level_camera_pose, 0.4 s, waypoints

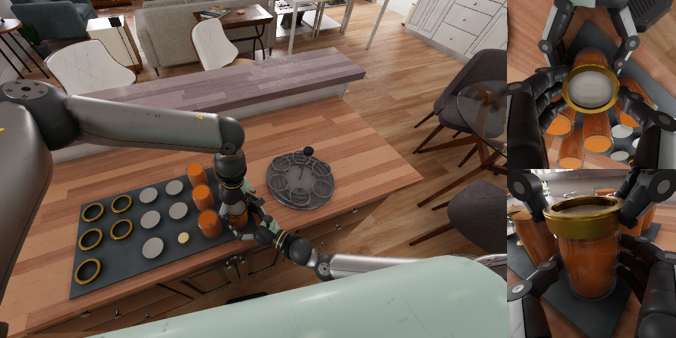R -47 680 301, -83 13 55, 55 0 83, 65, tips 0 -44 145, 23 40 147, 0 39 147, -23 39 147. L -55 612 303, 0 100 0, -59 0 -81, 65, tips 0 41 145, 23 -35 146, 0 -42 147, -23 -36 146. Base. Camera 733, 0 80 59, 100 0 0
R488670325417513555555500583065t500500500i500500500m500500500r500500500 L486653326500600500441500419065t500500500i500500500m500500500r500500500 B500500500

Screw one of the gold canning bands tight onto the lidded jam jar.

R488670325417513555555500583048t500532492i500484498m500485498r500485498 L486654326499600499400499501051t500470493i500515497m500522497r500516497
